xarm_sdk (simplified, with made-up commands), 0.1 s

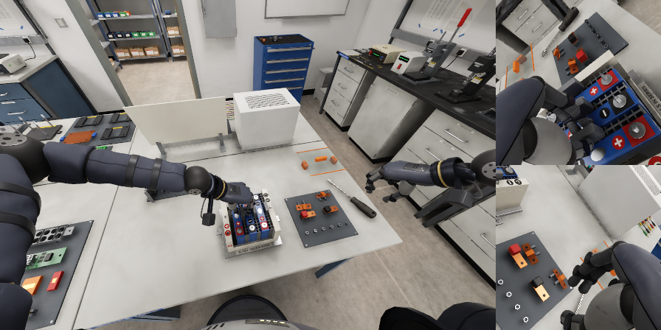R 390 -400 243, 0 0 -100, 82 57 0, 27, tips 15 26 124, 24 68 125, 6 68 125, -10 40 66, -21 39 60. L 416 -1 128, 3 -4 -100, -17 98 -5, 9, tips 15 -34 125, 24 -59 126, 7 -59 126, -10 -43 56, -22 -41 51. Base. Camera 129 -4 675, 67 -4 -74, -5 -100 0
right.set_servo_cartesian([390.1, -399.9, 242.9, 179.8, 0.0, 125.0])
right.set_gripper_position(243)
right.move_thumb(15.0, 25.8, 124.5)
right.move_index(24.1, 68.3, 125.1)
right.move_middle(6.1, 68.3, 125.0)
right.move_ring(-9.9, 40.0, 66.2)
right.move_little(-21.5, 39.0, 59.6)
left.set_servo_cartesian([416.3, -0.8, 127.9, -177.3, 1.1, -170.2])
left.set_gripper_position(80)
left.move_thumb(14.9, -34.5, 124.8)
left.move_index(23.7, -58.6, 125.7)
left.move_middle(6.7, -58.5, 125.7)
left.move_ring(-10.4, -43.2, 55.7)
left.move_little(-21.9, -41.5, 50.7)
base.move(0.0, 0.0, 0.0)

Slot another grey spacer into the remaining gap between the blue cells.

right.set_servo_cartesian([390.1, -400.0, 242.9, 179.8, 0.0, 125.0])
right.set_gripper_position(248)
right.move_thumb(14.9, 25.3, 124.4)
right.move_ring(-9.9, 40.0, 66.3)
right.move_little(-21.3, 39.0, 59.7)
left.set_servo_cartesian([417.0, -0.9, 131.7, -177.2, 1.5, -170.2])
left.set_gripper_position(123)
left.move_thumb(14.9, -32.1, 124.7)
left.move_index(23.2, -62.2, 125.6)
left.move_middle(6.6, -62.1, 125.6)
left.move_ring(-10.2, -42.6, 55.7)
left.move_little(-21.3, -41.0, 51.5)
